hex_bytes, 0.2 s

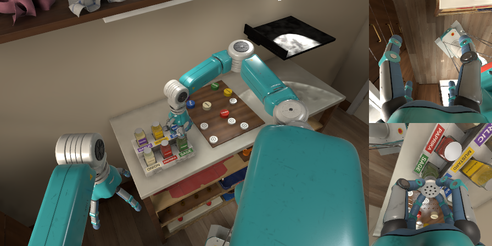R -53 750 623, 1 100 1, -26 -1 97, 33, tips 0 -23 123, 23 0 123, 0 23 123, -23 0 123. L -213 571 255, 0 100 0, 36 0 93, 126, tips 0 73 123, 73 0 123, 0 -73 123, -73 0 123. Base. Camera 1659, -4 75 66, 100 5 0

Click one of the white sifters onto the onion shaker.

AB579C79C7FE7FC3D7DAF800800800800800800800800800800800800804800802800800800000800800800800800800800800800800800800800800800
